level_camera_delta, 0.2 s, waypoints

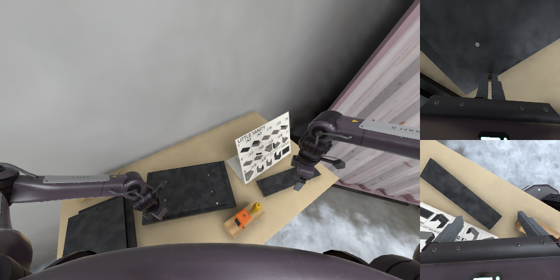R 383 567 270, 16 98 -8, -44 0 -90, 110. L -239 735 162, 0 100 0, 87 -1 -49, 6. Base. Head 0 50. Camera 1571, 0 77 64, 100 0 0

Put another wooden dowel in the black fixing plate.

R500500500 L500503500500500500494 B500500500
